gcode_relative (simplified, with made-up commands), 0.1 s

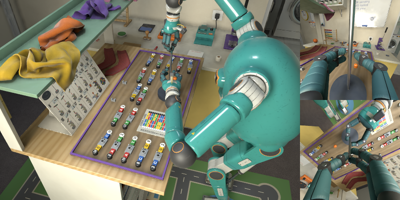R 420 -26 296, 0 0 -100, 49 87 0, 0, tips 0 -9 145, 12 10 147, -12 2 144. L 414 -18 162, 30 -95 0, -95 -30 -1, 18, tips 0 18 145, 12 -17 147, -12 -17 146. Base. Camera 185 1049 930, 23 -72 -66, -95 -30 0

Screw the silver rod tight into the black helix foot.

T1 G91 G1 X-0.8 Y-0.6 Z0.0 A0.0 B0.0 C-12.6 S0.0
T2 G91 G1 X0.0 Y0.0 Z0.0 A0.0 B0.0 C0.0 S18.6
